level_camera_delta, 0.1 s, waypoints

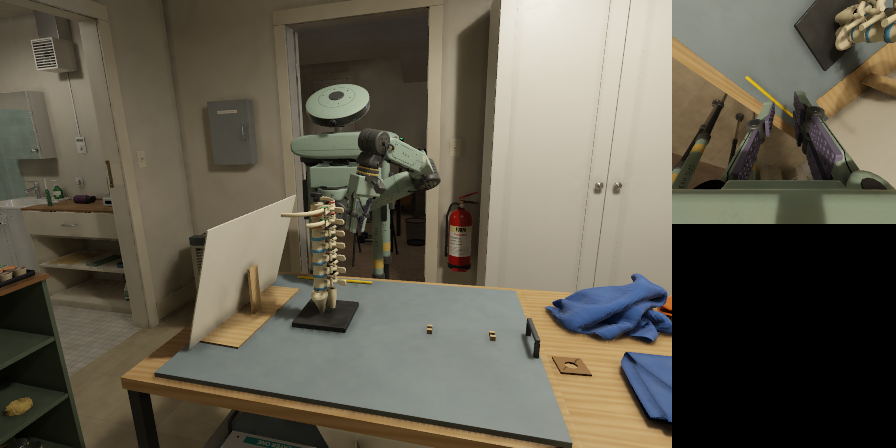R 50 280 1099, -23 97 -3, -84 -21 -49, 24. Base. Camera 1355, -1 24 97, 100 4 0

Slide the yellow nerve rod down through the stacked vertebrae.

R528591520511444485496 B500500500
